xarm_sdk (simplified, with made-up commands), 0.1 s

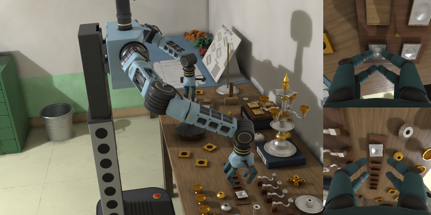R 396 -562 74, -1 14 -99, -100 -4 0, 42, tips 19 -29 131, 19 29 131, -19 29 131, -19 -29 131. L 376 245 38, 0 0 -100, -32 -95 0, 17, tips 18 17 130, 19 -17 130, -19 -7 127, -19 8 127. Base. Camera 8 -1685 967, 9 89 -45, 99 -14 -6
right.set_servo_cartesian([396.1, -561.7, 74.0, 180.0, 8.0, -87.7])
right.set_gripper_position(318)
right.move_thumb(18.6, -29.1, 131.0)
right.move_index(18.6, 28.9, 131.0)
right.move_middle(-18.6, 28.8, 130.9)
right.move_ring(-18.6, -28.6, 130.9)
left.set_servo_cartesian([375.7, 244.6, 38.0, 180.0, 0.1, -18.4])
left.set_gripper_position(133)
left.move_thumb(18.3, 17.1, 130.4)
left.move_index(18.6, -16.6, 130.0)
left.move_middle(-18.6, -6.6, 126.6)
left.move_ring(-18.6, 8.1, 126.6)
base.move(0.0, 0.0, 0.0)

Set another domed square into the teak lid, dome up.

right.set_servo_cartesian([396.1, -561.8, 74.0, 180.0, 8.0, -87.7])
right.move_thumb(18.6, -29.3, 131.0)
right.move_index(18.6, 29.3, 131.0)
right.move_middle(-18.6, 29.5, 130.9)
right.move_ring(-18.6, -28.8, 130.9)
left.set_servo_cartesian([375.8, 244.8, 38.1, 180.0, 0.1, -18.4])
left.set_gripper_position(178)
left.move_thumb(18.3, 22.6, 130.9)
left.move_index(18.6, -22.1, 130.5)
left.move_middle(-18.6, -22.2, 130.6)
left.move_ring(-18.6, 22.7, 130.7)
base.move(-0.1, 0.0, 0.0)
